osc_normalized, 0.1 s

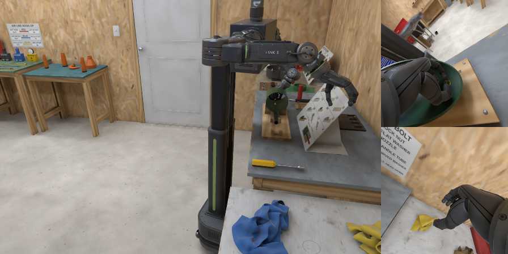R 461 -437 1251, 21 0 -98, 98 1 21, 45, tips 12 11 105, 18 67 105, 3 68 105, -11 68 102, -23 70 92. L 127 341 941, 0 0 -100, 89 46 0, 4, tips 14 -26 90, 19 -49 92, 6 -37 56, -8 -35 50, -18 -34 46. Base. Camera 409 -1439 1595, -41 80 -43, 90 44 -3

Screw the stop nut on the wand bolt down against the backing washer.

[0.003, 0.001, -0.001, 0.000, 0.000, 0.000, -0.10, 0.000, 0.000, 0.000, 0.000, 0.000, 0.000, 0.000, 0.000, 0.000, 0.000, 0.000, 0.000, 0.000, 0.000, 0.000, 0.005, 0.000, -0.002, -0.007, 0.001, 0.265, 0.80, 0.000, 0.000, 0.000, -0.001, -0.008, 0.000, 0.000, 0.000, 0.000, 0.000, 0.000, 0.000, 0.000, 0.000, 0.000, 0.000, 0.000, 0.000]
